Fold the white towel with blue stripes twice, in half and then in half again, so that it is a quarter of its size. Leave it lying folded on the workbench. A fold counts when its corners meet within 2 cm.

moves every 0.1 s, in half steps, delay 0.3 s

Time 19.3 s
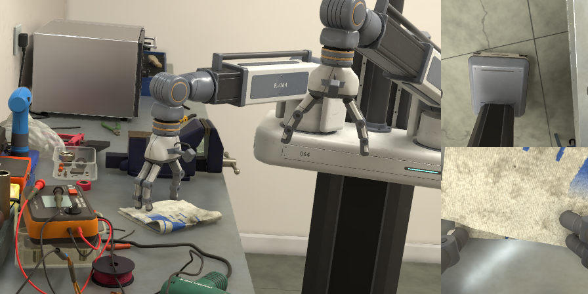C516 R481641628499600499442498419088t500450646i512550647m488560647e500579645 L560588582500600499402500520126t500575645i512426647m488426647e575536600

Rt500498500
R502506501t500498499
Rt500499499
Rt500501499
R502504501t500504499
Rt500507499
Rt500503501
Rt500499502
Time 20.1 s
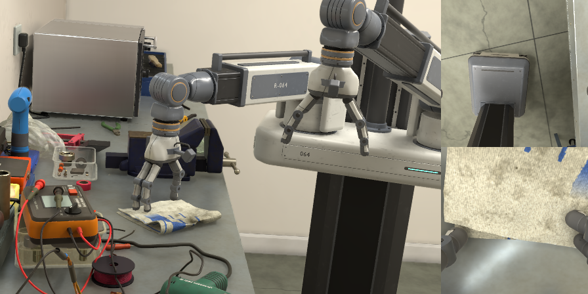C516 R481641628499600499442498419091t500449644i512553647m488562647e500579645 L560588582500600499402500520126t500575645i512426647m488426647e575536600

Rt500497502i500508500m500505501
Rt500498502m500504501
Rm500505501
Rt500499501m500506500
Rt500499500m500507499
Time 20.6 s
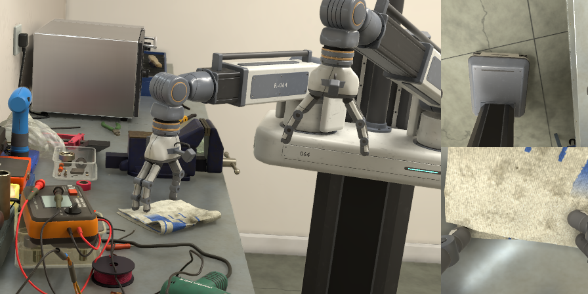C516 R481641628499600499442498419093t500452645i512558647m488566648e500579645 L560588582500600499402500520126t500575645i512426647m488426647e575536600

Rt500500499m500504499
Rt500501498
Rt500504498
Rt500507498
hold
Rt500499502
Rt500495503
